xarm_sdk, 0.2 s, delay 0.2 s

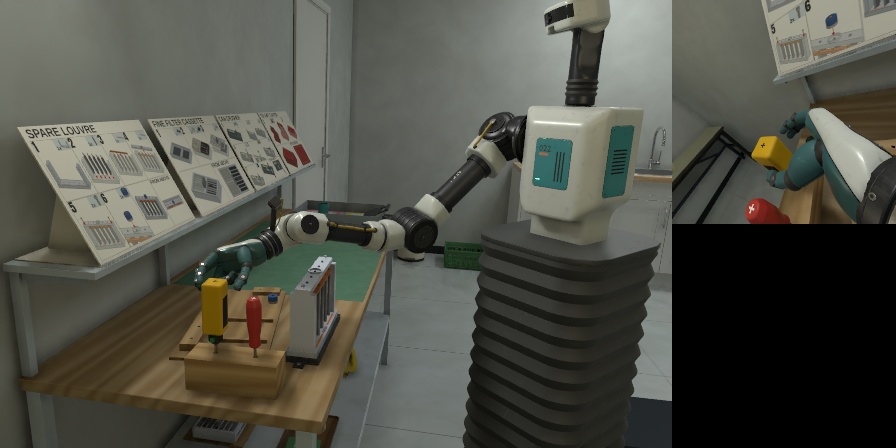R 742 -281 210, 61 66 -44, 74 -68 0, 62, tips 15 8 124, 23 85 126, 6 86 125, -9 40 66, -22 39 59. Base. Camera 1118 667 580, -56 -80 -23, -82 57 2
arm.set_servo_cartesian([741.8, -280.9, 210.4, 179.8, -64.0, 47.7])
arm.set_gripper_position(549)
arm.move_thumb(15.0, 8.5, 124.2)
arm.move_index(23.3, 85.2, 125.7)
arm.move_middle(6.1, 85.6, 125.1)
arm.move_ring(-9.5, 39.8, 65.7)
arm.move_little(-21.6, 39.2, 59.2)
base.move(0.0, 0.0, 0.0)

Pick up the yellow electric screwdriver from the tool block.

arm.set_servo_cartesian([758.2, -263.3, 199.2, 180.0, -64.0, 47.6])
arm.set_gripper_position(545)
arm.move_thumb(15.2, 8.7, 124.2)
arm.move_index(23.3, 85.1, 125.7)
arm.move_middle(6.1, 85.4, 125.1)
arm.move_ring(-9.5, 40.0, 65.3)
arm.move_little(-21.4, 39.1, 59.1)
